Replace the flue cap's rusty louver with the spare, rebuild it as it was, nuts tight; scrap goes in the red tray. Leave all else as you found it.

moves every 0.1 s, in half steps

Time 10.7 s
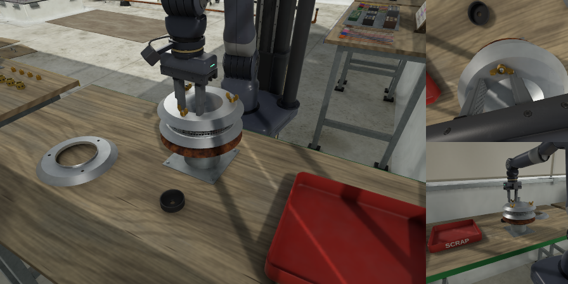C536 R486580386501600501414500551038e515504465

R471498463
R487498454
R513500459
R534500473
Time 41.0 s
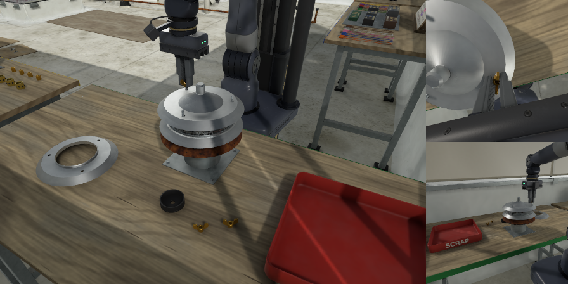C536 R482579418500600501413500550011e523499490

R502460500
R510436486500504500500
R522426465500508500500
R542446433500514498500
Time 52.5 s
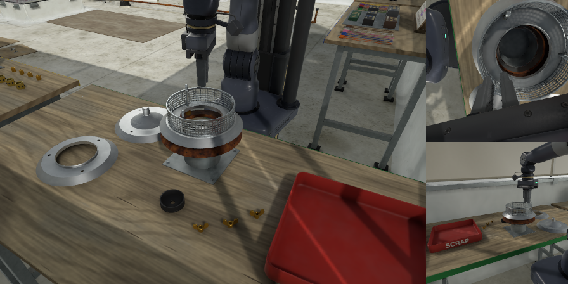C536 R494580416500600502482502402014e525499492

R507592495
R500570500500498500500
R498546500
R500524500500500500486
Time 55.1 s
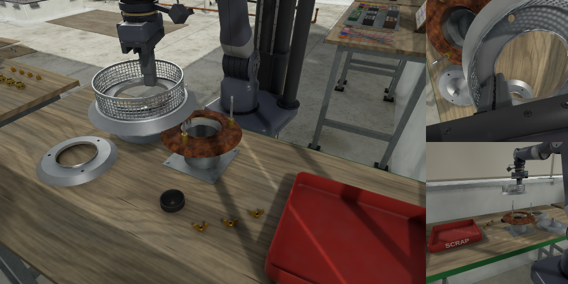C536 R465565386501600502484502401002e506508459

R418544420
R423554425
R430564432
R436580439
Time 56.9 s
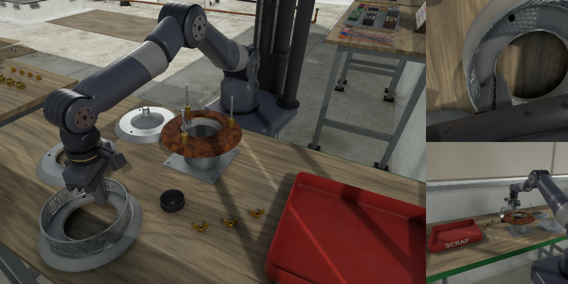C536 R437623359501600501484501401002e482543427

hold
R500498502500500500512
hold
hold
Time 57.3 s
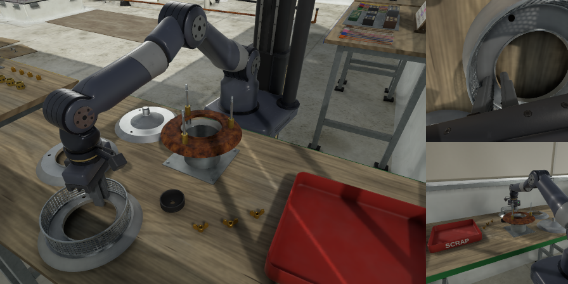C536 R437623359501600501484501401014e482543427

hold
R500496502
R500482502
R501462504
R503432504
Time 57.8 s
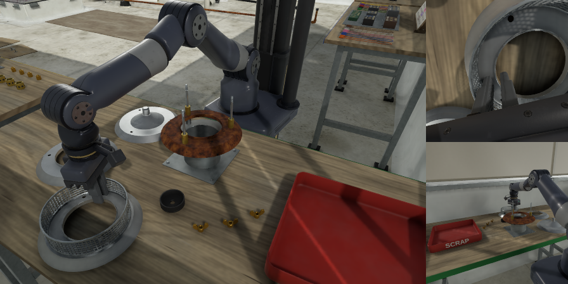C536 R437619359501600501484501401014e483542428

R507408507
R530398519
R553398533500500500514
R573406543
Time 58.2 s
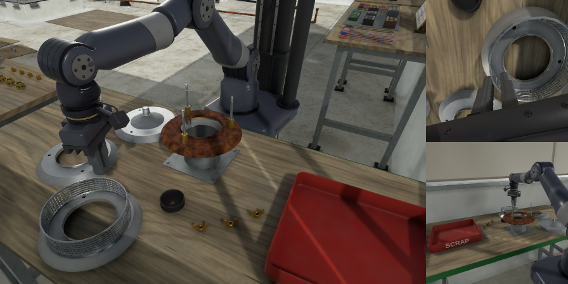C536 R443598363500600501484501401014e488531434

R583418550
R592424554
R594428556
R596436557
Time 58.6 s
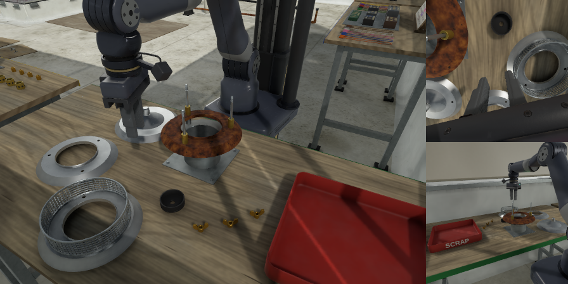C536 R462582373500600501484501401028e502515448

R594444558
R589464552
R571492542
R544534526
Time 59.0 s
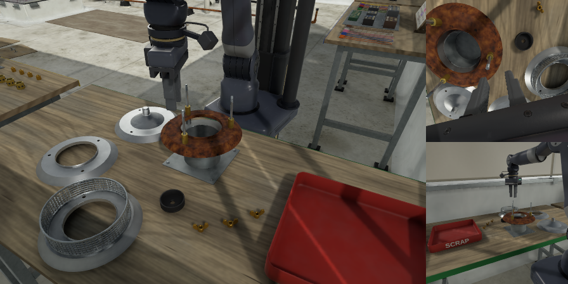C536 R481574384500600501484501401028e512506462

R516570511
R505590503
R500590502
R498570500
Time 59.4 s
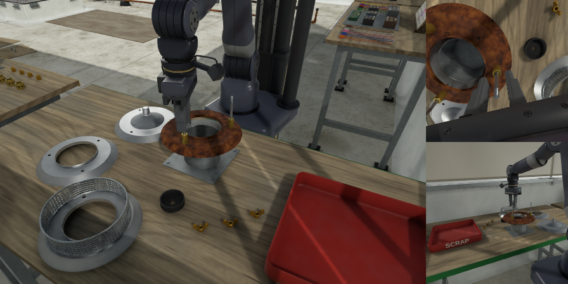C536 R483592385500600501484501401028e512506460

R498544500500500500483
R500520502
hold
hold
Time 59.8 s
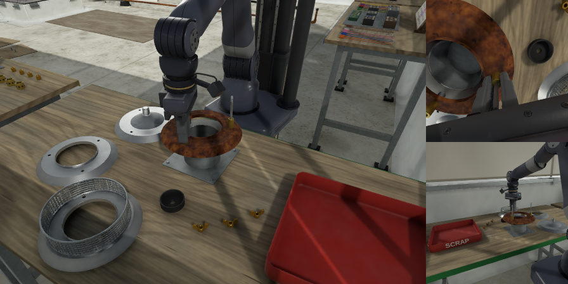C536 R483598385500600502484502401014e512507458

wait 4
R498496502
hold
hold
hold
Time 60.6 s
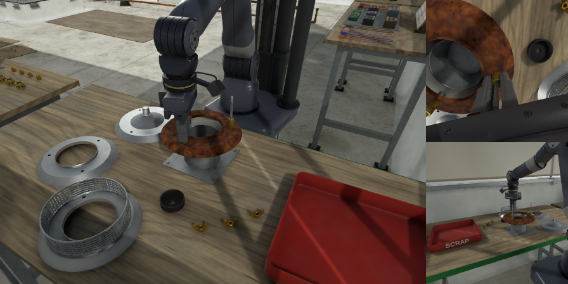C536 R483598385500600501484502401013e512507458

R500484502
R500464502
R500434502
R498410502
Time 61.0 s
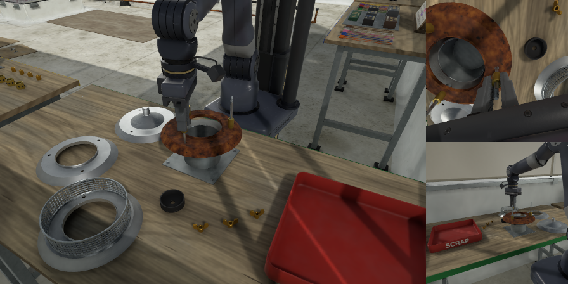C536 R483587385500600501484501401013e512506460

R501398504
R501396504
R509406504
R522424508
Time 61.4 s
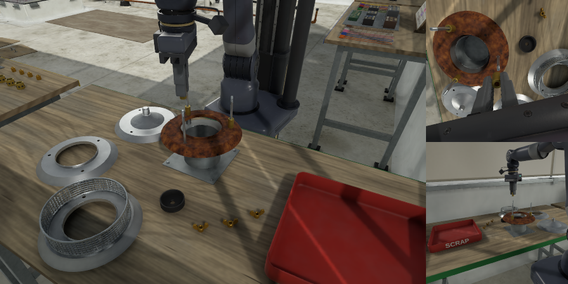C536 R484566386500600501484501401013e514505464

R550458515
R577494522
R599526526
R603546529
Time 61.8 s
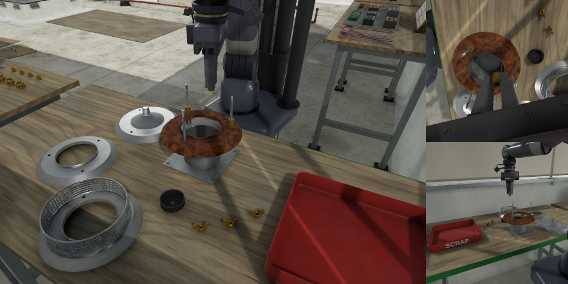C536 R502567390500600501484501401013e520502471

R606558531
R599562528
R599568526
R597570527
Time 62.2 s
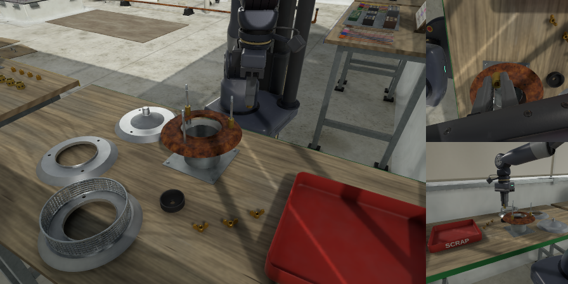C536 R524581396499600502484501401013e524501477

R597574527
R592576525
R586580523
R579586522
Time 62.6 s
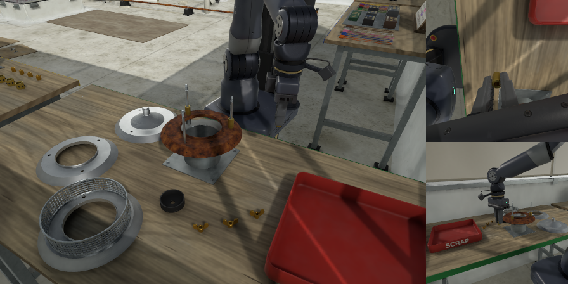C536 R544598401499600501484501401013e528501476

R565594518
R549600513
R528588507
R509568502
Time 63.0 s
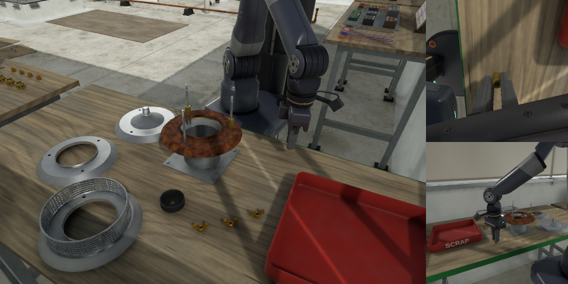C536 R553618404499600502484501401013e533504466

R498546500
R496530501
R498514500
hold
hold
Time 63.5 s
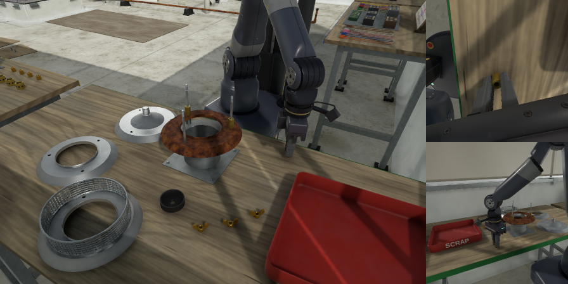C536 R552624404500600501484501401014e535505461

R498502502500500500513
hold
hold
hold
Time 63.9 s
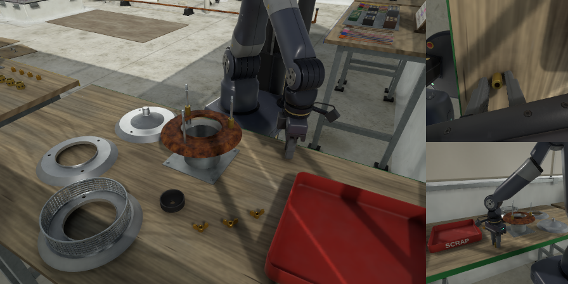C536 R552624404500600501484501401027e535506461

R498488500
R498470500
R490444502
R476412501
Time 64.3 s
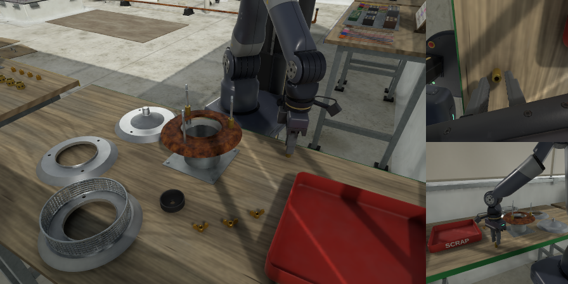C536 R552618404500600501484501401027e533504465

R455396500
R435392500
R421398501500500500500
R412400498
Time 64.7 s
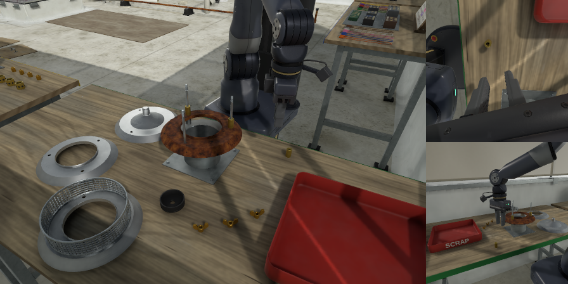C536 R539595403500600501484501401027e527500479

R408406499
R404410498
R408428499
R416452499
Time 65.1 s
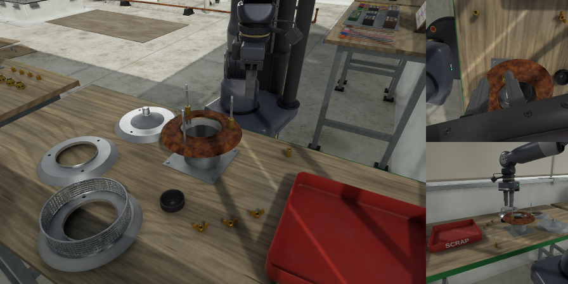C536 R519576403501600501484501401027e524500485

R441496499
R467542498
R487580498
R496596499
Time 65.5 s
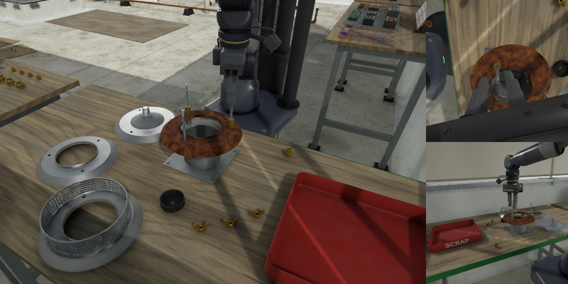C536 R511584402500600501484501401027e523500482

R498584500
R500560502
R500534502500500500484
hold
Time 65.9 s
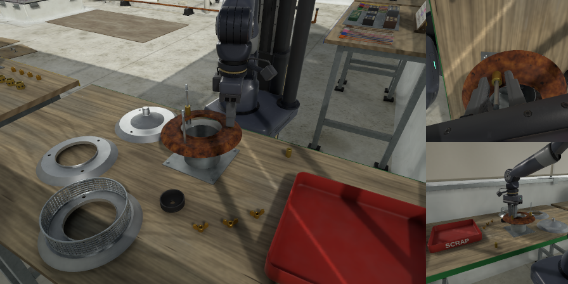C536 R511597402500600502484502401025e523501477

hold
hold
hold
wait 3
R498482502
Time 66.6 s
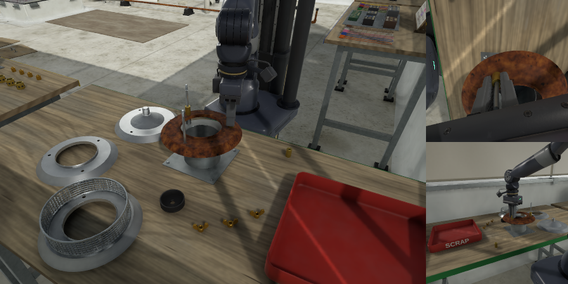C536 R511598402500600502484502401013e523501477

R498462502
R498432502
R500408502
R500396502
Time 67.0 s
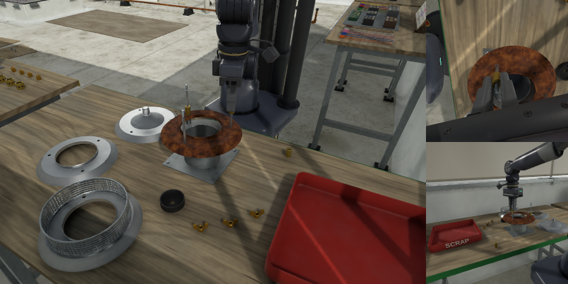C536 R511584402500600501484501401013e523500482

R500398502
R504422501
R514452497
R537498489
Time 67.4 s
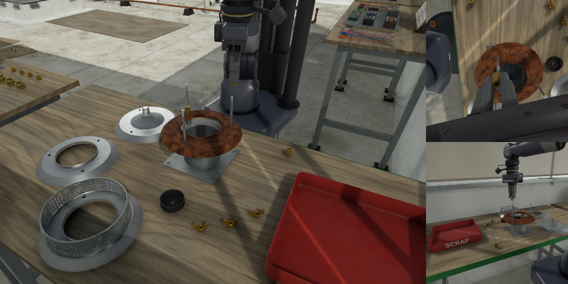C536 R513567402500600501484501401013e524500485

R559534481
R577564475
R583580474
R585588474
